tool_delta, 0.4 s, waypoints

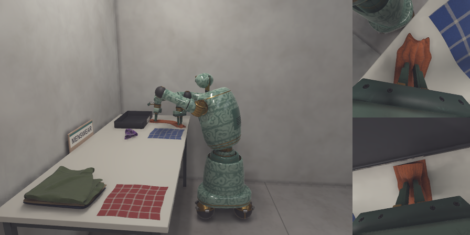R -195 634 2354, -14 99 1, 7 -1 100, 13. L 29 635 2217, 1 100 -1, -90 0 -44, 13. Base. Camera 1436, 0 25 97, 100 0 0

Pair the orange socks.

R500500502500500500512 L500500499500500500512 B500500500
